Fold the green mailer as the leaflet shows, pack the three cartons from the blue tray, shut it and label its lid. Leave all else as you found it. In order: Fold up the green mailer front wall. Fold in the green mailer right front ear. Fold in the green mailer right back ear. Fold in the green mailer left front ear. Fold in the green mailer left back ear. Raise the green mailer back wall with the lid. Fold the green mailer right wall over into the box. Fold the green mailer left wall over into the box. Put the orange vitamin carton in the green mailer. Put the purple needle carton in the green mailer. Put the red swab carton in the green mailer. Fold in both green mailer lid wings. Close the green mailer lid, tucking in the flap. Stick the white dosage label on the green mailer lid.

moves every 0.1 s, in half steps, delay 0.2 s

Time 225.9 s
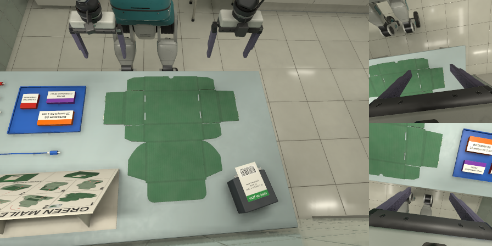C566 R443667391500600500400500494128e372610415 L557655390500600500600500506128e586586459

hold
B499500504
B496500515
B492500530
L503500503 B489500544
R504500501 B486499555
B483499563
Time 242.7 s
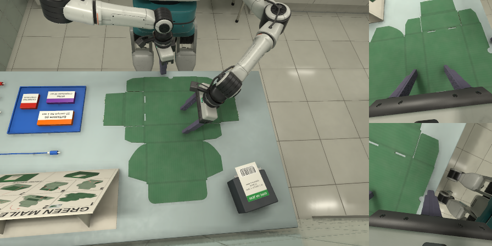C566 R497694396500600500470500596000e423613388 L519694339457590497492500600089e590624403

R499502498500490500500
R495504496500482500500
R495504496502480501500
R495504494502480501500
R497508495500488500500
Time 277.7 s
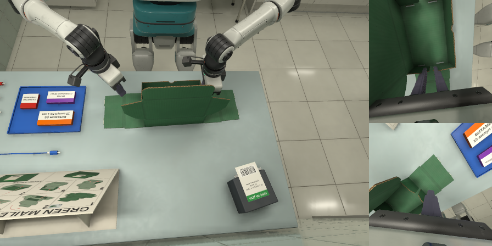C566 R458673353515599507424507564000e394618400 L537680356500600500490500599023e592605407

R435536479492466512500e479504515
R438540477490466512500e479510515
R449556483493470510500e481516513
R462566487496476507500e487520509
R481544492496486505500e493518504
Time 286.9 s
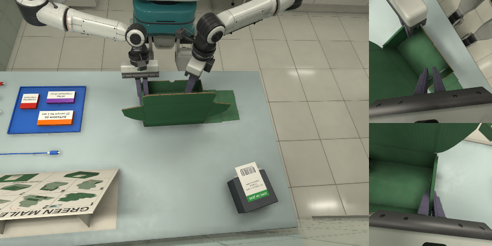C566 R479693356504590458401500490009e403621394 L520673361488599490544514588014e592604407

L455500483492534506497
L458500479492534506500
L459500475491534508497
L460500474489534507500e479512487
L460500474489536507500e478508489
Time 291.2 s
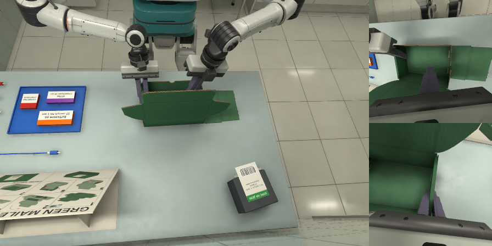C566 R479694355504590457400500490009e403622394 L528670356476597493594525525000e600611410

L604506520506488487500e548494543
L603510518506488487500e543500540
L603520512506488485500e534506533
L601532505505488485500e529510529
L601542498506488487500e526514526
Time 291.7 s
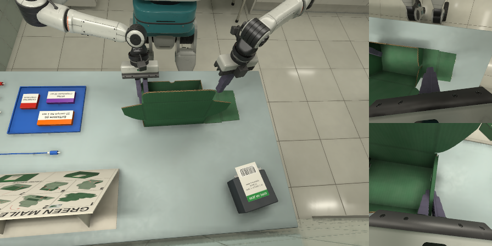C566 R479694355505590457400500490009e402622394 L557673362489599497592512537000e613611421

L595548497506490487500
L576564497503492488500
L553574497502494492500
L528550498501496496500
L509516498
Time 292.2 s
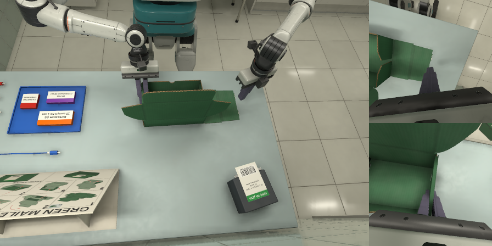C566 R479694355504590457400500490009e402622394 L579688362499600500589501546000e618617426

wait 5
L498500499
hold
hold
hold
L498522499
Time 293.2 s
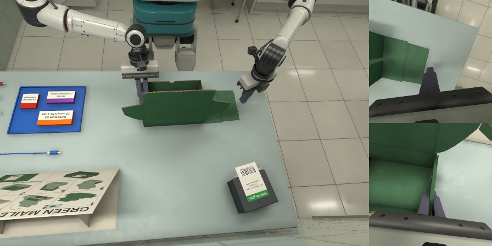C566 R479694355504590457400500490009e403622394 L580690362500600500589500546000e618618426

L498540499
L498536499
L496520499
L494510500
L492506500
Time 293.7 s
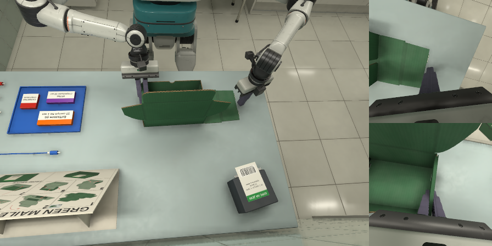C566 R479694355504590457400500490009e403622394 L580696362500600500589500546000e618620426

L488506499
L486504498
L490494499
L492484500
L501488498499506502500
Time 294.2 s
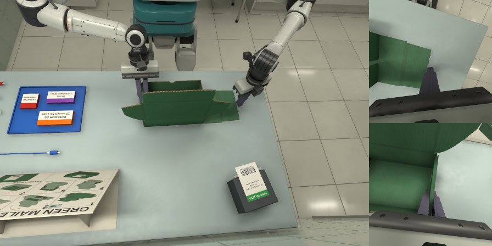C566 R479694355504590457401500490009e402622394 L578696362501600500589499546000e617620425

L507502498499512502500
L509512498500514500500
L502514499500514500500
L493508496500512500500
L487502496500510500500
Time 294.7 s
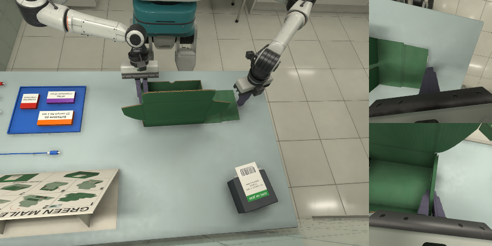C566 R479694355504590457401500490009e402622394 L579696362500600500593500537000e618620425

L487494496
L490484497
L488466499499502502500e496478499
L480454496499506502500e493474496
L468442495501514502500
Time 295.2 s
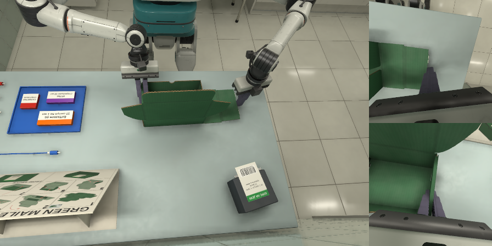C566 R479694355504590457400500490009e402622394 L578693361501600500595499532000e617618424

L454432493501522502500
L444432492499528502500
L438440492499528502540
L441452495499516502540
L444462498499504504540
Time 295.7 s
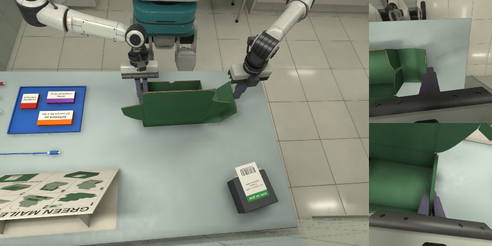C566 R479694355504590457400500490009e402622394 L566676359501600500599499512000e611611419

L449476497499500516540
L451488498497502530540
L451502498497502537536
L447514497497500537500
L445528496496500536500
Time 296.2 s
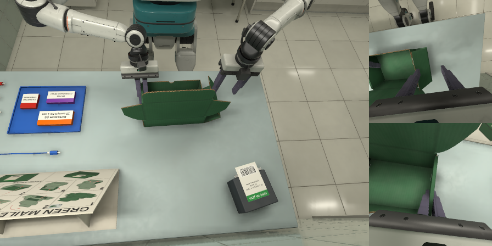C566 R479694355504590457401500490009e402622394 L552670359482598498598518509086e610612419

L449536495496500534500e517534511
L470526497500500521500
L490510497500500506500
hold
hold
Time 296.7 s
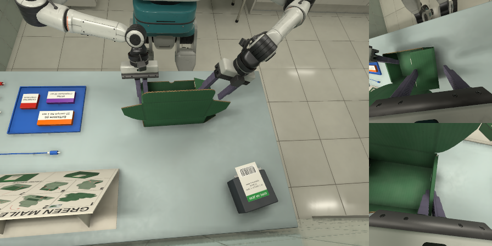C566 R479694355504590457401500490009e402622394 L542676358459591496591541509085e614619421

hold
hold
L502504501
hold
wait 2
L478506498499500502492
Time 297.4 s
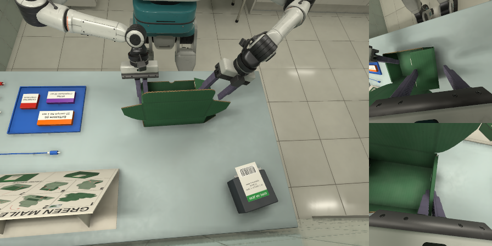C566 R479694355504590457401500490009e402622394 L542676358459591496591541509086e614619421

L457510498
L453514497501500502492
L461518497500498500500
L477522500493496488492
L491524503486494475500
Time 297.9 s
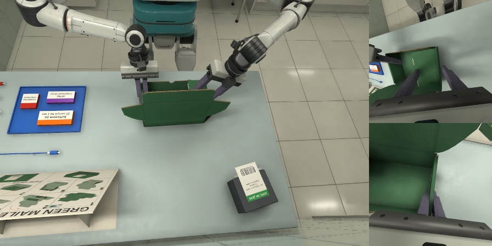C566 R479694355504590457401500490009e402622394 L533679358458591495590542510077e611620417

L498524506481494472492
L502526507481494472500
L502532507482494470492
L502536509482496470500
L503534509481498472495e472480481
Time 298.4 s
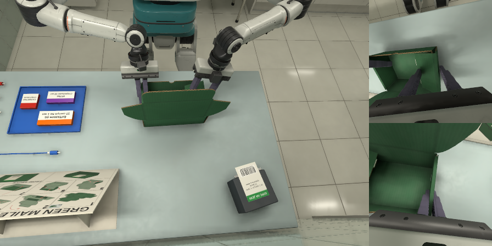C566 R479694355504590457401500490009e402622394 L532685359484596477598519511054e606615414

L505530506480498475491
L505528506481498480500
L505526506483500487491
L505518504489500495500
L505512504496500499492
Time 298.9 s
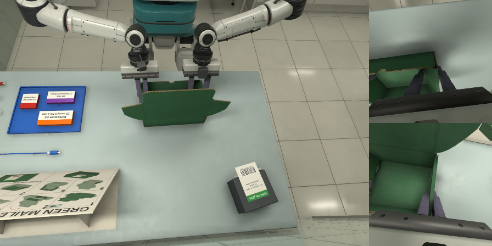C566 R479694355504590457401500490009e402622394 L533693361504591459599500511036e600613410

L510506501
L510504501502500499492
L512504501
L512504501502500499492
L514502502
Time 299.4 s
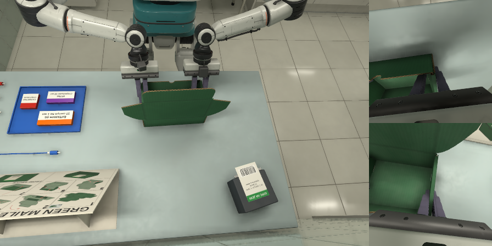C566 R479694355505590457401500490009e402622394 L534694361503590457599501511026e602613411

L514502502503500497492
hold
L506502500501500496493
hold
L502502499501500498495
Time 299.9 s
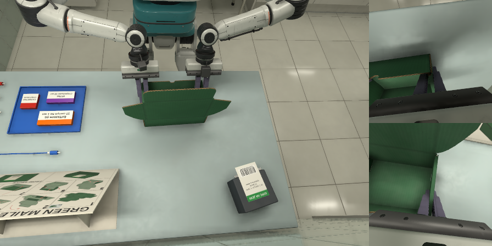C566 R479694356505590457401500490009e403622394 L536694362504591458599501511011e603613412

hold
hold
R498508499502502501513
hold
hold
hold
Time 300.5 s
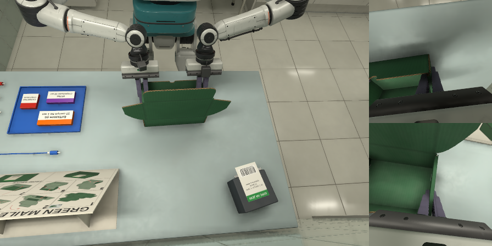C566 R479694356505590457401500490011e402622394 L537694362505591458599500511009e603613412

R502486507
R501450523
R499418531
R498410535
R516426515506498495500
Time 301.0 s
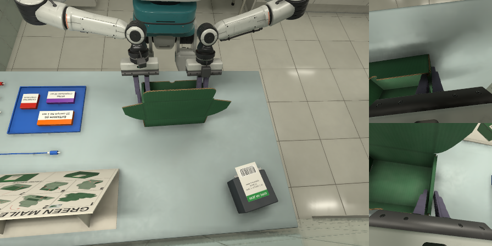C566 R479687359504591458400500490022e401617395 L537694362505591458599500511009e603613412

R549456483515496490500
R571480456522496483496
R578494446522496482500
R578498446520496481500
R584500450520494481500
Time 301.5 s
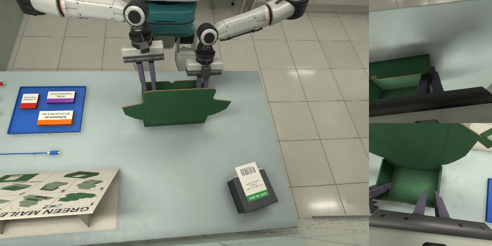C566 R490673356514594469401511489022e409614392 L537694362505591458599500511009e603613412

R588502463520494481496
R595502488519496478500
R600502507518496480496
R602502514520496481500
R599508512517496484497
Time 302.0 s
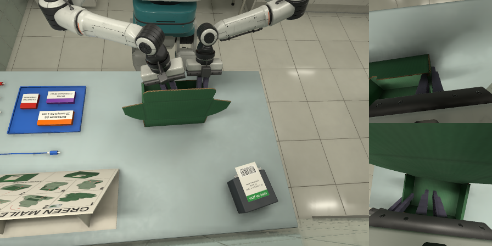C566 R515673348532594490405530488010e428620387 L537694362505591458599500511009e603613412

R589520510509498490500
R565526507504500495497 L500504500
R529526502 L500508500
R504524499 L500514500
R501532498498500499500 L498518499
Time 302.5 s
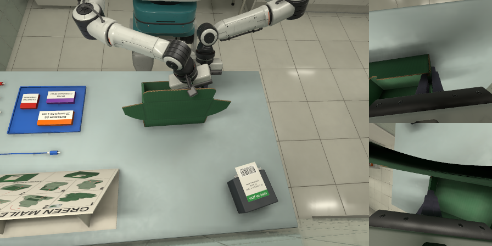C566 R537677351540591502409540490000e445625387 L537694362505591458599500511009e603613412

R502542499 L498524499
R502552499 L498526499502500501506
R502554499 L498526499
R502554499 L498526499
hold
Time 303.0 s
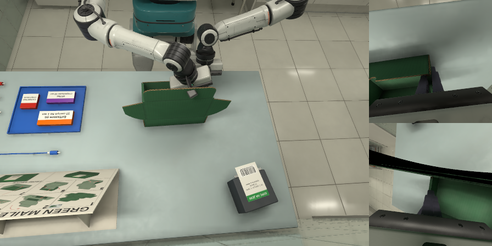C566 R537678351543590501410543490000e443626387 L537694362504590458599501511009e603614412

hold
hold
hold
R494508498 L498518499502500499513
R480470498 L498510499
R446452501e452464498 L500508500
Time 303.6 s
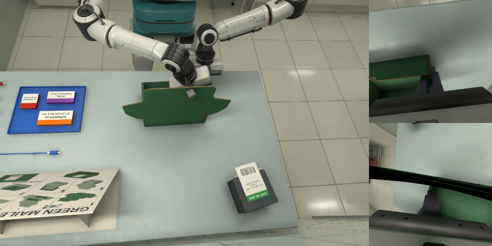C566 R537677351542591502410542490000e443626387 L537694362505590458599500511009e603614412

R412456503
R394480504500502500500
R396494505502506501500 L497502503
R400500506505518506500 L497468518
R406500508508530509540 L499428533
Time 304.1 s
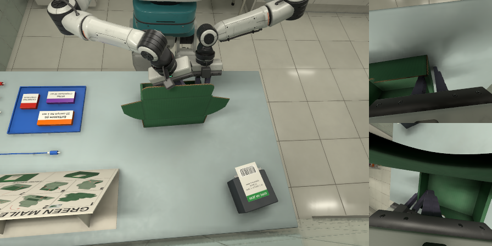C566 R514669352541591500409541492000e422622388 L537694362505591458599500511022e603614412

R410500509508534509540 L506406535
R410502509508534509540 L514410529500498500514e519452533
R410502509508534509540 L518438516503486503500
R409502511508536509540 L519466508506474508500
R408504508510536507524 L521482500509468511500
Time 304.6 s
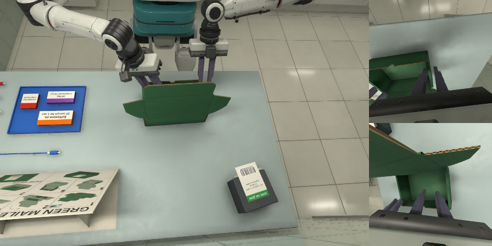C566 R489669354534594494409534524050e402620395 L539673370505591459599501515030e607603418

R408502506510534507500e446490536 L521486498510466509500
R411502499508534509500 L521488498508466509500
R411502490508534509500 L521488498508468509500
R411502482508534509500 L524490495508468509500
R411502476508536509500 L523490494507468511500
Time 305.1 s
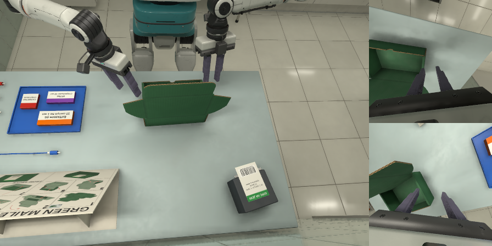C566 R463670355525597492421525556074e387618404 L545669369508595469589507545036e608603420

R412502474508536509500 L522490496507466511500
R414500473508534509500 L522490496508466509500
R414500473508534509500 L520490496508468509500
R412502472508536509500 L522490496508468509500e504494507
R414502475506536508500 L522490496508468509500
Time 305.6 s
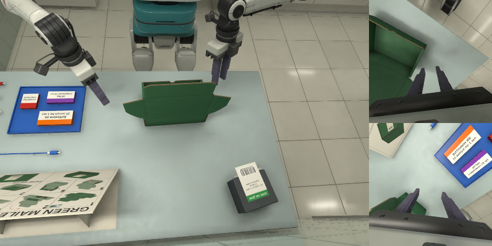C566 R439670348515599493443514581074e382618409 L551666368507597479569511572036e610603422

R414502475506534508500e493490508 L520488496507468511500
R412502474508534509500 L520490496507468511500
R414500475507536511500 L522490496508468509500
R416504475505536510500 L520490496508466509500
R418512476506532508500 L520488496508466509500
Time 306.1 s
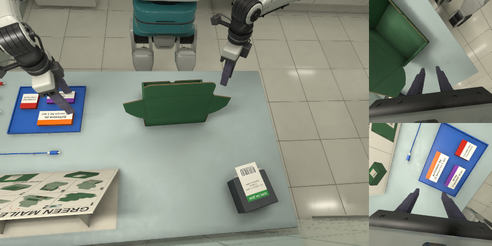C566 R414670340505600497473505596074e381617410 L557663367503599488542510590036e612602424

R435542481505524506500 L520488496508468509500
R458568488503516505500 L521490494507468511500
R479550494 L521490494507468511500
L520488496508468509500
L520488496508468509500
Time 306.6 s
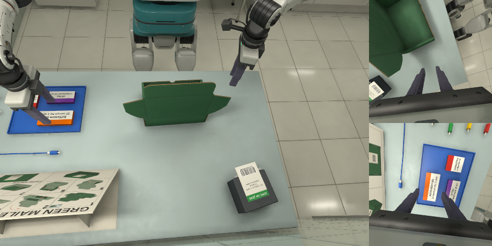C566 R399681336500600500493500600074e382620409 L563660366496600496510505599036e613603425

L518490495506470508500
L511494497505482506500
L502498499501494502500
hold
hold
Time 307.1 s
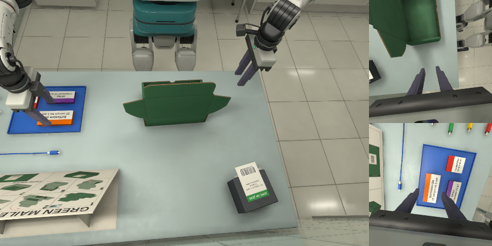C566 R399680336500600500493500600074e382620409 L566657365491600499489500599036e614604426

hold
hold
L499500502
R499500502 L499498502
hold
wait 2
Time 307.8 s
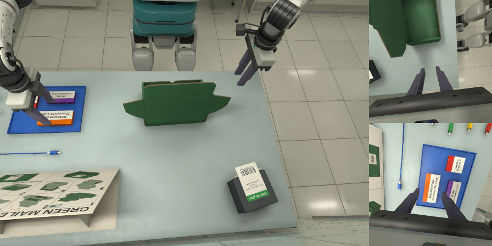C566 R399680336500600500493500600074e381620409 L566657365491600499489500599036e614604426

R498536501500502500497
R496570505
R497570503500500500500
R500546500
R500522500
hold
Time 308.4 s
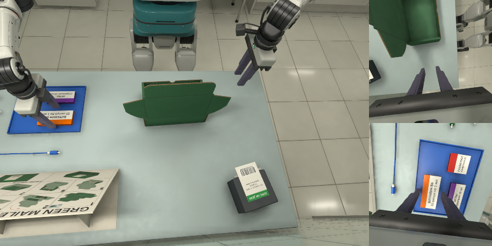C566 R398693337500600500493500600071e381625410 L566657365491600499489500599036e614604426

R500500500
R502500501500500500497
hold
R500500500500500500496
hold
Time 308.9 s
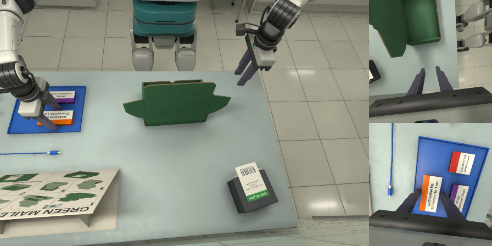C566 R399695337500600500493500600071e380626410 L566657365491600499489500599036e614604426

R500498500500500500497
hold
R501500498500500500497
hold
R500500500500500500497
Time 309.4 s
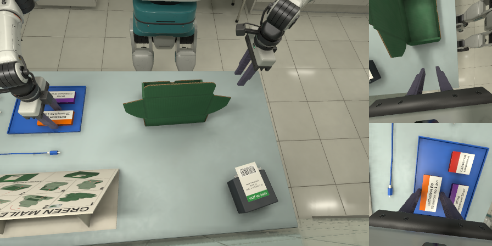C566 R399694337500600500493500600061e380626410 L566657365491600499489500599036e614604426

hold
R500500500500500500497
hold
R500500500500500500497
hold
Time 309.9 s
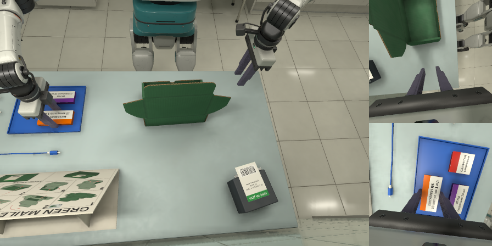C566 R399694337500600500493500600056e381626410 L566657365491600499489500599036e614604426

R500492500
R500454500
R500414500500498500500
R506400502500488500500
R517410505500476500500
R542438512500468500500e507470498
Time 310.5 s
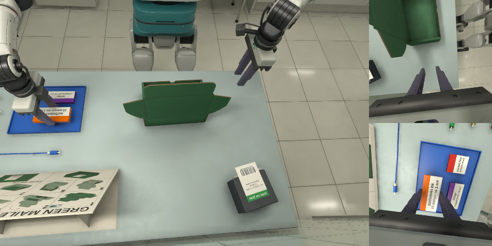C566 R399682337500600500492500600055e381620409 L566657365491600499489500599036e614604426

R568466522500464500500
R582486526502464501500
R586496525502464501500
R586500525500464500500
R586500527501464498500
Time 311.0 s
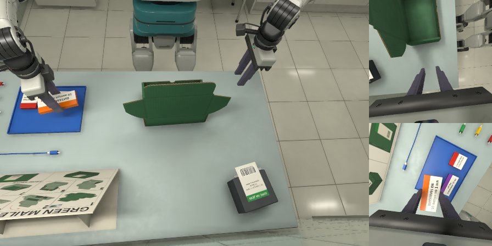C566 R415670342499600500461500592055e383616408 L566657365491600499489500599036e614604426

R586500527501464498500
R586500525501464498500
R586500525501464498500e530492477
R586502525500462500500e532490478
R586500525500464500500
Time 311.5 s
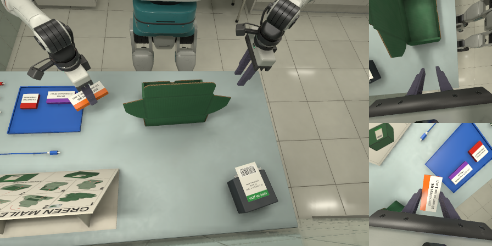C566 R439670349500600500431500573055e389615403 L566657365491600499489500599036e614604426

R586500525502464501500
R587500524502464499500
R587500517501464498500
R587500509500464500500
R589500501500464500500
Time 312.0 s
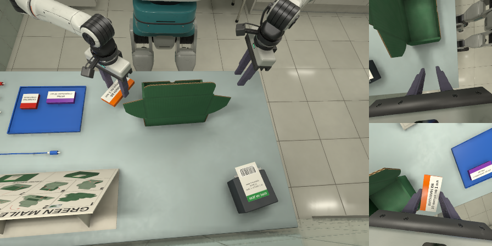C566 R463670356500600500410500544055e402614395 L566657365491600499489500599036e614604426

R591500496501464498500
R590500493499464498500
R588500493498464499500
R590498493500464500500
R594498492501470498500
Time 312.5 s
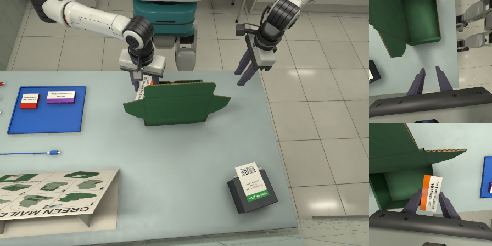C566 R488670356500600500400500510055e424613388 L566657365491600499489500599036e614604426

R595502490499480498500
R595512490498490499500
R588520493
R554516495498500499500
hold
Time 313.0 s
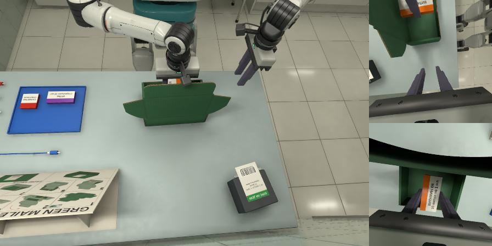C566 R514671354499600501401500489055e451614389 L566657365491600499489500599036e614604426

R499500498
hold
R500506500
R501536502
R503570505500498500500
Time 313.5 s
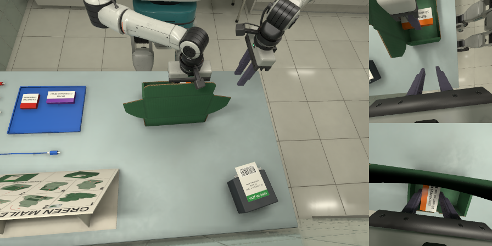C566 R519673353500600500401500489055e453615389 L566657365491600499490500599036e614604426

R503584505
R500582500
R500560500
R500536500500500500514
R500516500
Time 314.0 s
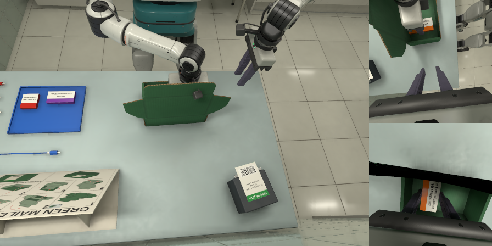C566 R519692354500600500401500488055e452625388 L566657365491600499489500599036e614604426

hold
R500504500
hold
hold
hold
hold
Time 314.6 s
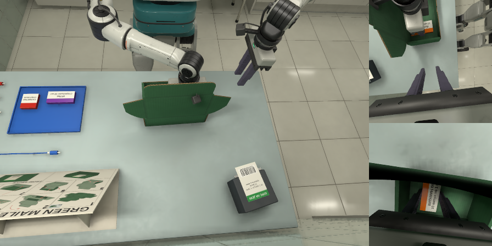C566 R519695354500600500401500488060e452626388 L566657365491600499489500599036e614604426

R500492500
R500454500 L500500500
R500412500
R494396500
R480404503500500500500
